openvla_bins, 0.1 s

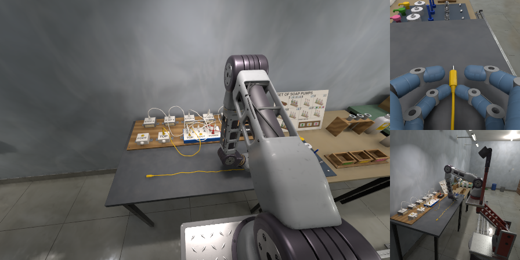R 372 206 736, 86 32 40, 7 70 -71, 22, tips 18 -19 131, 18 19 130, -18 7 144, -18 -14 146. Base. Head -6 45. Camera 692, 0 -71 -70

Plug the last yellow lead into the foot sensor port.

128 127 128 128 128 128 45 128 128 128 128 128 128 128 128 128 128 128 128 128 128 128 128 128
